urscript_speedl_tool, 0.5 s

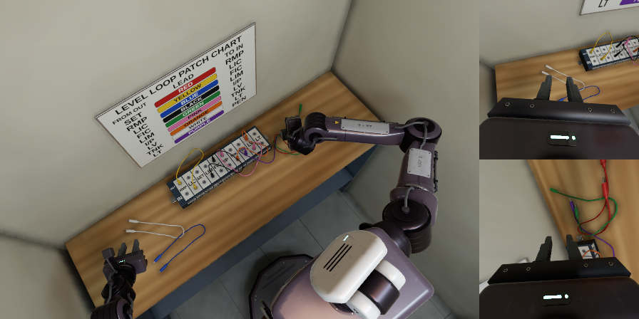R 119 1159 599, -12 74 66, 11 67 -73, 29. L -399 1082 157, -19 70 69, 96 0 26, 29. Base. Camera 1319, -5 93 38, 100 5 0

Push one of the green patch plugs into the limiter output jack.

speedl(in_tool([0.068, -0.102, 0.115, 0.10, 0.25, 1.57]), a=5) # right
rq_move(189) # right
speedl(in_tool([0.000, 0.000, 0.000, 0.00, 0.00, 0.00]), a=5) # left
rq_move(189) # left
set_base([0.000, 0.000, 0.000])
